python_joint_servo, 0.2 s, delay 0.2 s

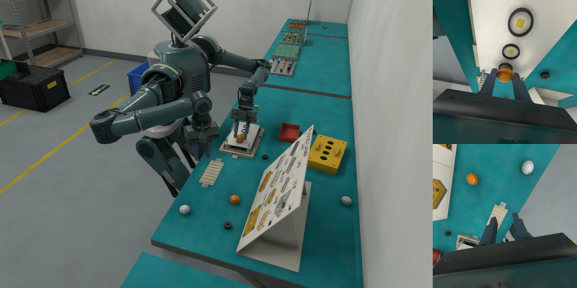R joints 98 100 -85 134 -82 100 -93, 272 -383 167, 1 0 -100, -79 -62 -1, 33. L joints 74 21 -87 115 -106 67 3, 335 -71 68, -1 -45 -89, 100 0 -1, 34. Torso joints 346. Base. Camera 588 -1199 826, -25 78 -57, 95 32 2
right.servo_j([1.715, 1.739, -1.484, 2.342, -1.430, 1.742, -1.618])
right.gripper.move(0.033)
left.servo_j([1.286, 0.371, -1.516, 2.016, -1.854, 1.173, 0.060])
left.gripper.move(0.034)
torso.move(0.346)
base.move(0.000, 0.000, 0.000)

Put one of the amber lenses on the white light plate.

left.servo_j([1.273, 0.371, -1.527, 2.012, -1.870, 1.162, 0.057])
left.gripper.move(0.000)
